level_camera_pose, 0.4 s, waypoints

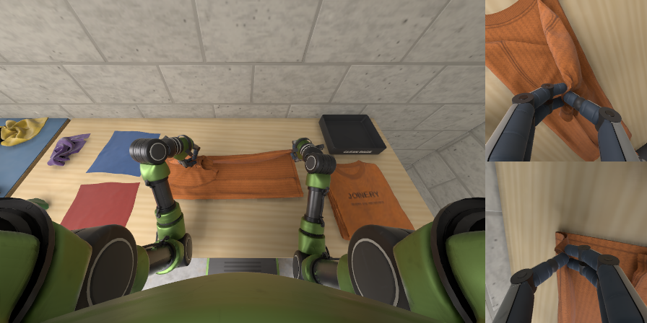R 250 639 452, 0 88 47, 21 46 -86, 0, tips 0 -4 141, 12 6 144, -12 7 144. L -208 576 372, 7 97 22, 59 -21 78, 0, tips 0 4 141, 12 -7 144, -12 -8 145. Base. Head 0 58. Camera 721, 0 85 53, 100 0 0
R563660363500588547521546414000t500500500i500500500m500500500 L448644343507597522559479578000t500500500i500500500m500500500 B500500500 E500500

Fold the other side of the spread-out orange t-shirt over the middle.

R563655369500592539521538410000t500514493i500486493m500487494 L450634355502598519553483583000t500486492i500513494m500514494
